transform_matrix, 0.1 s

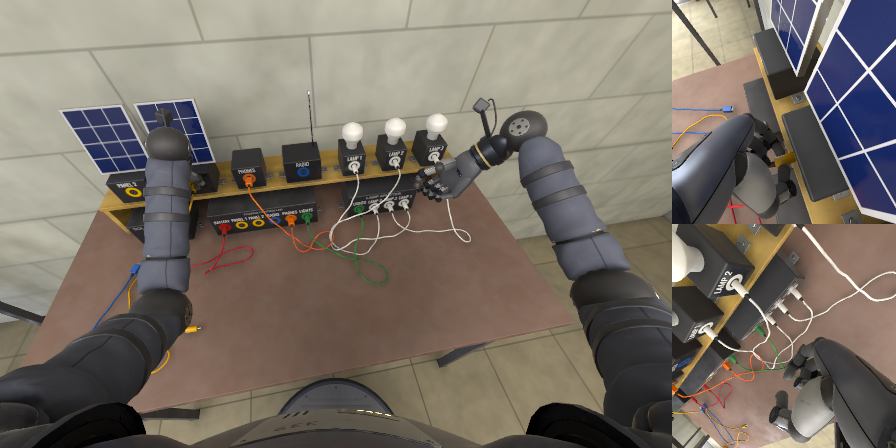R 565 -181 231, -17 95 -26, 28 -20 -94, 7, tips 18 31 106, 18 63 108, 6 44 74, -10 41 66, -21 39 59. L 619 375 153, 44 -23 -87, 20 -92 34, 3, tips 17 -35 105, 18 -61 107, 6 -45 63, -10 -43 56, -22 -42 51. Base. Head 0 53. Camera 125 0 656, 61 0 -80, 0 -100 0
right matrix: 0.945 0.276 -0.173 0.565 0.234 -0.203 0.951 -0.181 0.227 -0.939 -0.257 0.231; gripper: 0.007; thumb: 0.018 0.031 0.106; index: 0.018 0.063 0.108; middle: 0.006 0.044 0.074; ring: -0.010 0.041 0.066; little: -0.021 0.039 0.059
left matrix: 0.873 0.203 0.444 0.619 0.328 -0.918 -0.225 0.375 0.361 0.342 -0.868 0.153; gripper: 0.003; thumb: 0.017 -0.035 0.105; index: 0.018 -0.061 0.107; middle: 0.006 -0.045 0.063; ring: -0.010 -0.043 0.056; little: -0.022 -0.042 0.051
base: 0.000 0.000 0.000
head: 0.000 0.920

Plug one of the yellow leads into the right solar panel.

right matrix: 0.945 0.277 -0.173 0.565 0.234 -0.203 0.951 -0.181 0.228 -0.939 -0.257 0.231; middle: 0.006 0.044 0.075
left matrix: 0.874 0.201 0.442 0.619 0.326 -0.918 -0.226 0.375 0.360 0.342 -0.868 0.153; gripper: 0.006; thumb: 0.018 -0.032 0.105; little: -0.021 -0.042 0.051
